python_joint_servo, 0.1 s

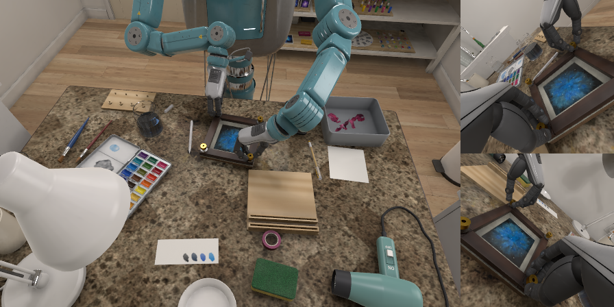R joints 48 14 -73 113 5 -105 82, 433 -23 48, 1 0 -100, 99 -17 1, 8, tips 14 35 124, 25 58 126, 6 58 125. L joints 75 14 -67 40 99 -70 -76, 601 97 49, -1 0 -100, 0 100 0, 8, tips 17 -35 124, 24 -56 125, 6 -59 125. Torso joints 268. Base. Camera 1072 98 672, -60 -8 -80, -12 99 0
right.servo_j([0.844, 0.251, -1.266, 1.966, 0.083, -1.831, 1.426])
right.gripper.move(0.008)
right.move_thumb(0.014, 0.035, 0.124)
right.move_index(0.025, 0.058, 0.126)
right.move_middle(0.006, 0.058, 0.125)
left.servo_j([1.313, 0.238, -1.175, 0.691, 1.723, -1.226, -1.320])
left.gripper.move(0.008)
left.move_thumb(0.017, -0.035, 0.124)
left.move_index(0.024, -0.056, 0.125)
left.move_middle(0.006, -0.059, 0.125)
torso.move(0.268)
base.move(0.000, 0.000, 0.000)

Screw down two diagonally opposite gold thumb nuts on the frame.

right.servo_j([0.845, 0.249, -1.263, 1.964, 0.090, -1.836, 1.422])
right.gripper.move(0.000)
right.move_thumb(0.017, 0.044, 0.121)
right.move_index(0.022, 0.051, 0.123)
right.move_middle(0.006, 0.053, 0.122)
left.servo_j([1.315, 0.237, -1.175, 0.689, 1.722, -1.226, -1.319])
left.gripper.move(0.000)
left.move_thumb(0.014, -0.043, 0.121)
left.move_index(0.023, -0.052, 0.124)
left.move_middle(0.006, -0.054, 0.123)
